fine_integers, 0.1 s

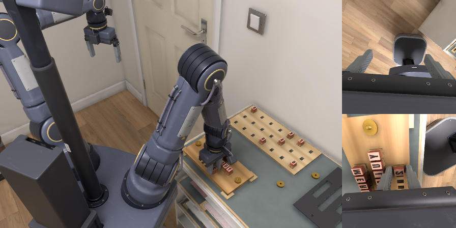R 254 -323 49, 0 0 -100, -87 50 0, 29. L 405 186 332, 0 0 -100, 0 -100 0, 110. Base. Camera -423 -508 984, 65 33 -68, 41 -91 -5
25385,-32327,4886,15717,-27197,5,2884,40511,18600,33211,-31413,0,31,11000,0,0,0

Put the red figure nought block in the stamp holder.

25428,-32267,6124,15711,-27203,28,2884,40517,18600,33207,-31410,0,17,11000,-3,2,2
